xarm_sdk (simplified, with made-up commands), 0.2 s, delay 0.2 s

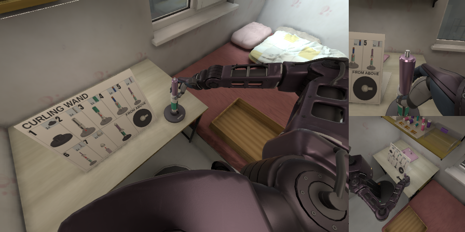R 472 -90 937, -14 57 -81, 97 23 0, 28, tips 14 17 105, 20 57 105, 5 58 105, -8 36 47, -18 35 43. Base. Camera 116 -16 1359, 49 -10 -87, -20 -98 0
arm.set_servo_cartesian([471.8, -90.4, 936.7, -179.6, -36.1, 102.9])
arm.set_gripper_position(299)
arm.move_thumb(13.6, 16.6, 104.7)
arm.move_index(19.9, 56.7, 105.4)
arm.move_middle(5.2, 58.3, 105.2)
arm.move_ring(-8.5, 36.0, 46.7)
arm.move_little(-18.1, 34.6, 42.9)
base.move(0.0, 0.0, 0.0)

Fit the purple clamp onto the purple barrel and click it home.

arm.set_servo_cartesian([472.1, -90.4, 934.3, -179.7, -36.0, 102.9])
arm.set_gripper_position(141)
arm.move_thumb(14.6, 24.5, 103.7)
arm.move_index(18.9, 52.7, 104.4)
arm.move_middle(5.2, 54.2, 104.2)
arm.move_ring(-8.6, 35.4, 47.0)
arm.move_little(-17.6, 33.8, 43.5)
base.move(-0.1, 0.0, 0.0)
